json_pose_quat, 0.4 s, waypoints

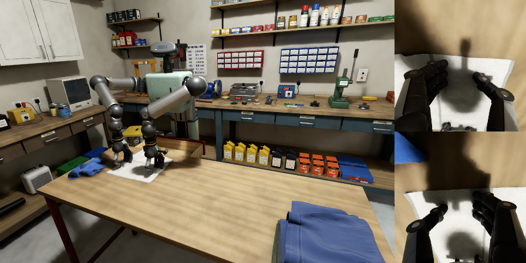R 547 -63 859, 0 0 -100, -100 -1 0, 49, tips 0 -34 145, 23 32 147, 0 32 146, -23 32 147. L 539 160 859, -1 0 -100, 100 0 -1, 48, tips 0 33 145, 23 -32 146, 0 -32 147, -23 -32 147. Base. Camera 1318 817 1463, -83 -41 -37, -42 91 -5
{"right": {"position": [0.547, -0.063, 0.859], "rotation": [0.002, 0.710, -0.704, 0.000], "gripper": 0.049, "thumb": [0.000, -0.034, 0.145], "index": [0.023, 0.032, 0.147], "middle": [0.000, 0.032, 0.146], "ring": [-0.023, 0.032, 0.147]}, "left": {"position": [0.539, 0.160, 0.859], "rotation": [0.001, -0.708, -0.706, 0.003], "gripper": 0.048, "thumb": [0.000, 0.033, 0.145], "index": [0.023, -0.032, 0.146], "middle": [0.000, -0.032, 0.147], "ring": [-0.023, -0.032, 0.147]}, "base": [0.000, 0.000, 0.000]}

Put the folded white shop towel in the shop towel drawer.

{"right": {"position": [0.547, -0.063, 0.856], "rotation": [0.000, 0.713, -0.701, -0.004], "gripper": 0.048, "index": [0.023, 0.033, 0.147], "middle": [0.000, 0.033, 0.146], "ring": [-0.023, 0.033, 0.147]}, "left": {"position": [0.538, 0.160, 0.856], "rotation": [0.003, -0.705, -0.709, 0.007], "gripper": 0.047, "index": [0.023, -0.031, 0.146]}}
